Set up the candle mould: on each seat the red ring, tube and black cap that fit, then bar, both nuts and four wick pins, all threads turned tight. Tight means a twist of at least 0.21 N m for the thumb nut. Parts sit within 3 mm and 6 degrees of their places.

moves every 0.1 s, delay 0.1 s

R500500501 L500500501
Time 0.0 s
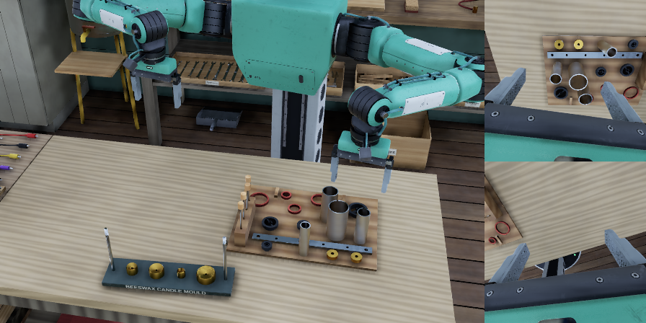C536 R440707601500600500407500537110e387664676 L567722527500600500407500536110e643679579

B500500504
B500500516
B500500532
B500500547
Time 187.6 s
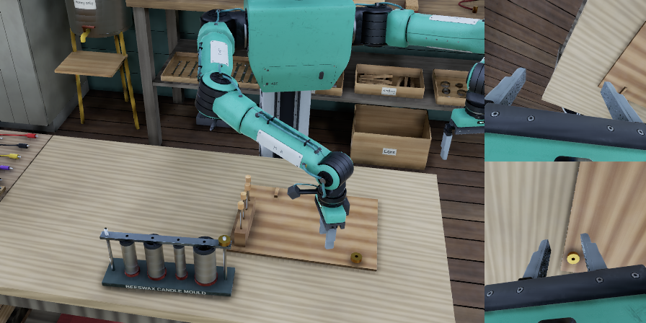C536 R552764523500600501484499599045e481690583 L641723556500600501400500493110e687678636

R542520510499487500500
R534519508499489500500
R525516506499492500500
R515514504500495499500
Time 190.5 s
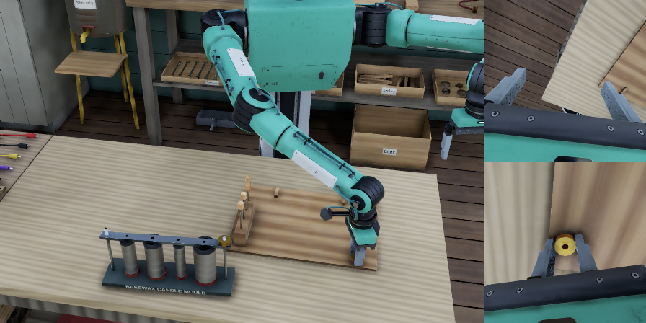C536 R571784526500600500488500599029e505704587 L641723556500600501400500493110e687678636

hold
R498493500
R496485500500499500500
R487475500500496500500
R477469501500492500500
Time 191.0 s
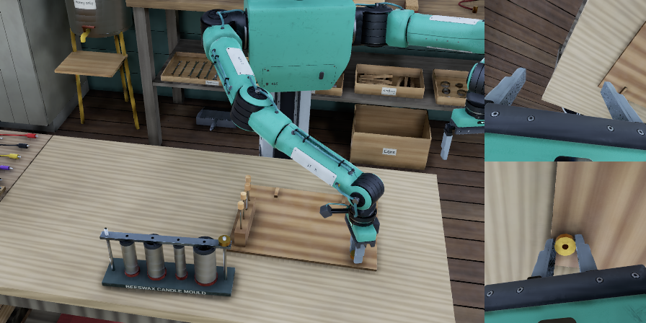C536 R570780526500600500487500599029e504702586 L641723556500600501400500493110e687678636

R463468499500489500500
R455471499500486500500e451477494
R449475499501484500500e449480496
R447477499501482500500e451484499
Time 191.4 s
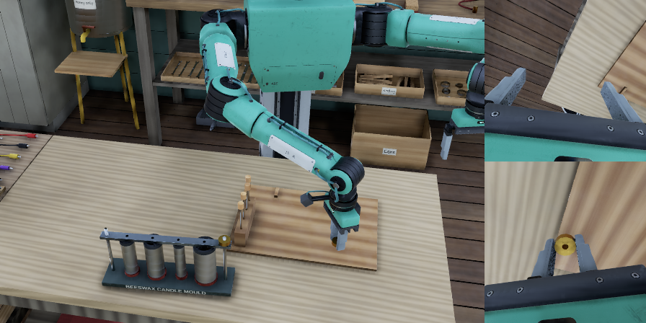C536 R555768525500600499470501595029e487693583 L641722555500600501400500493110e687678636

R446480498501482500500e451487503
R446481498500482500500e453487505
R446484499501482500500e456489507
R446483498501482500500
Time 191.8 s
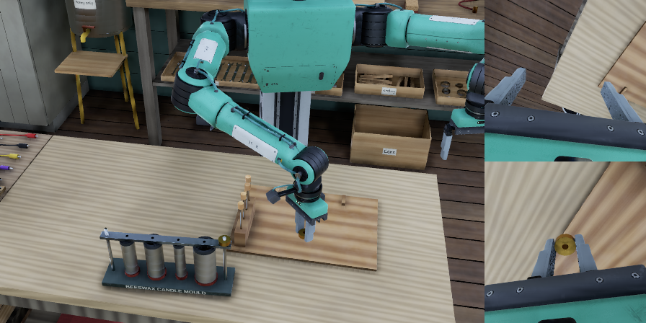C536 R533760524500600499447501585029e466687584 L641723556500600501400500493110e687679636

R445486498501483501500
R445486498500483501500
R445486498500482500500e463493513
R445487498500482500500
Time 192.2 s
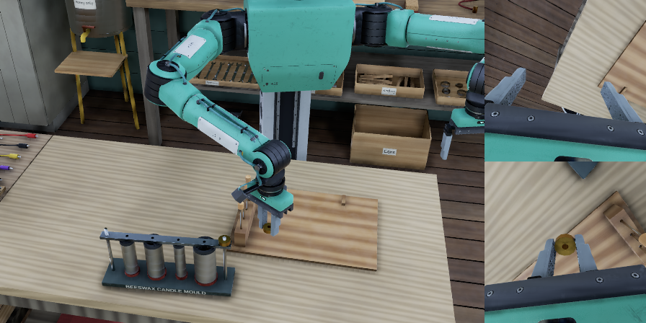C536 R510754523500600500427500568029e448684588 L641723555500600501400500493110e687678636

R445488498500482500500
R445488498500482501500
R445488498500482501500e471496516
R445489498500482500500e474495515
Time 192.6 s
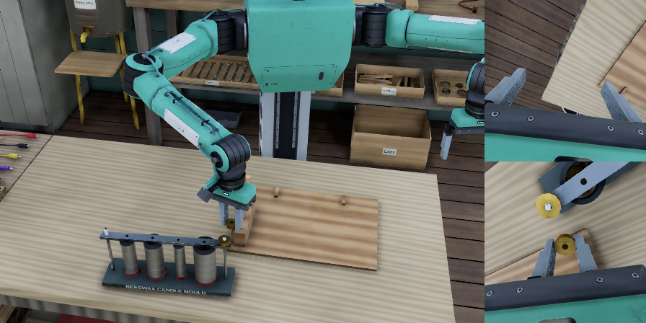C536 R487749522500600500412500547029e433682595 L641722556500600501400500493110e687679636

R445490498500482500500e475497516
R445491498500482500500e477499516
R445490498500481501500
R445490499500481501500
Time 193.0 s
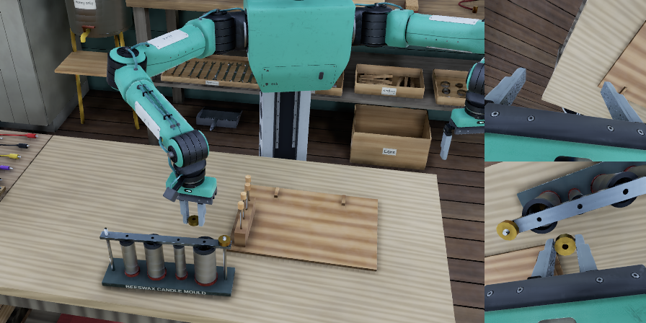C536 R464745520500600500402500522029e422681602 L641723556500600501400500493110e687679636

R445491499500482501500
R444493498500482500500e487499510
R444493498500482500500
R445493498500482501500
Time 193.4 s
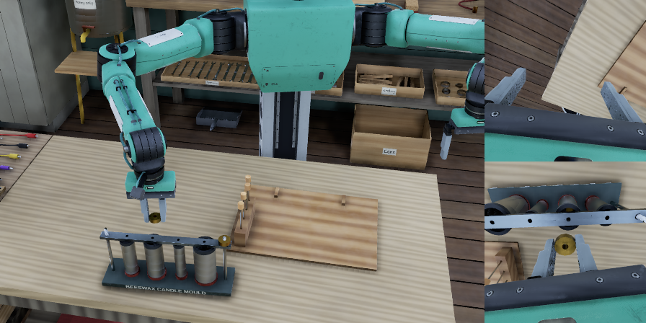C536 R441741519500600500400500495029e415681608 L641722556500600501400500493110e687679636

R448494498500482501500
R452496498500483501500
R459499499500486500500
R468502500500490500500e500500500
